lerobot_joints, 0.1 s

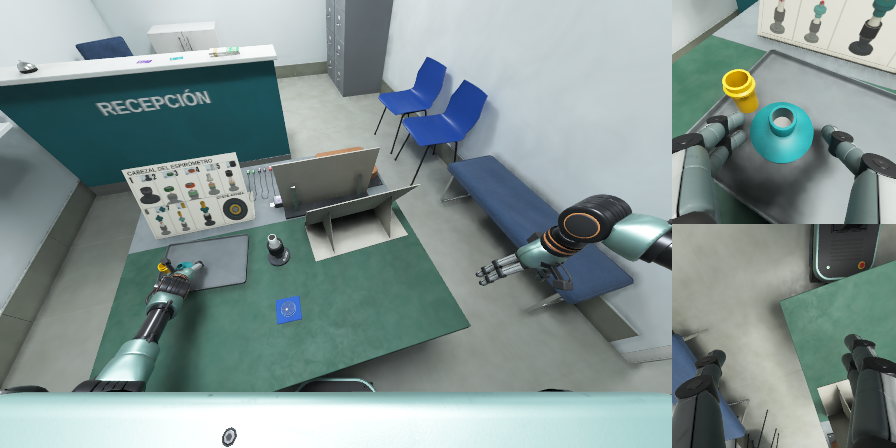R joints -17 87 116 80 -76 -63, 381 -448 288, 0 0 -100, 0 100 0, 126, tips 0 -75 146, 12 74 147, -12 74 147. L joints 2 27 62 -10 -26 142, 523 567 42, 61 44 -66, 59 -81 0, 83, tips 0 51 145, 12 -50 146, -12 -50 146. Torso joints 860. Base. Head 0 52. Camera 128 -1 834, 61 0 -79, 0 -100 0
{"right_j1.pos": -17.1, "right_j2.pos": 87.3, "right_j3.pos": 115.8, "right_j4.pos": 80.0, "right_j5.pos": -75.9, "right_j6.pos": -63.3, "right_grip.pos": 100, "right_thumb_x.pos": 0.0, "right_thumb_y.pos": -74.9, "right_thumb_z.pos": 145.6, "right_index_x.pos": 11.5, "right_index_y.pos": 73.6, "right_index_z.pos": 146.7, "right_middle_x.pos": -11.5, "right_middle_y.pos": 73.6, "right_middle_z.pos": 146.7, "left_j1.pos": 2.2, "left_j2.pos": 27.2, "left_j3.pos": 61.5, "left_j4.pos": -10.3, "left_j5.pos": -26.3, "left_j6.pos": 142.3, "left_grip.pos": 66, "left_thumb_x.pos": 0.0, "left_thumb_y.pos": 50.6, "left_thumb_z.pos": 145.5, "left_index_x.pos": 11.5, "left_index_y.pos": -50.2, "left_index_z.pos": 146.4, "left_middle_x.pos": -11.5, "left_middle_y.pos": -49.6, "left_middle_z.pos": 146.5, "t1.pos": 859.9, "forward.pos": 0.0, "left.pos": 0.0, "turn_left.pos": 0.0, "pan.pos": 0.0, "tilt.pos": 52.0}

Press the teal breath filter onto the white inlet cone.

{"right_j1.pos": -17.0, "right_j2.pos": 87.2, "right_j3.pos": 115.8, "right_j4.pos": 80.0, "right_j5.pos": -76.0, "right_j6.pos": -63.4, "right_grip.pos": 100, "right_thumb_x.pos": 0.0, "right_thumb_y.pos": -74.9, "right_thumb_z.pos": 145.6, "right_index_x.pos": 11.5, "right_index_y.pos": 73.6, "right_index_z.pos": 146.8, "right_middle_x.pos": -11.5, "right_middle_y.pos": 73.6, "right_middle_z.pos": 146.8, "left_j1.pos": 2.6, "left_j2.pos": 27.0, "left_j3.pos": 60.8, "left_j4.pos": -10.5, "left_j5.pos": -25.9, "left_j6.pos": 142.3, "left_grip.pos": 67, "left_thumb_x.pos": 0.0, "left_thumb_y.pos": 50.8, "left_thumb_z.pos": 145.5, "left_index_x.pos": 11.5, "left_index_y.pos": -50.5, "left_index_z.pos": 146.3, "left_middle_x.pos": -11.5, "left_middle_y.pos": -49.5, "left_middle_z.pos": 146.4, "t1.pos": 859.9, "forward.pos": 0.0, "left.pos": 0.0, "turn_left.pos": 0.0, "pan.pos": -0.1, "tilt.pos": 52.0}
